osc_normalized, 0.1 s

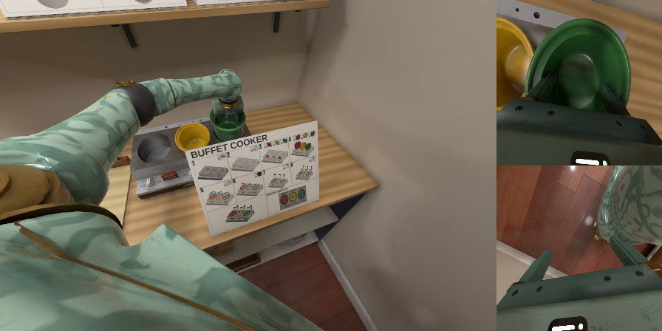R 84 -324 558, -26 0 -97, -1 100 0, 110. L 612 434 1000, 25 28 -93, 75 -66 0, 84. Base. Head 30 50. Camera 106 39 1461, 56 32 -77, 50 -87 0

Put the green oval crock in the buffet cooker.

[0.000, 0.000, 0.000, 0.000, 0.000, 0.000, -1.00, 0.000, 0.000, 0.000, 0.000, 0.000, 0.000, -0.78, 0.000, 0.000, 0.000, 0.000, 0.000]
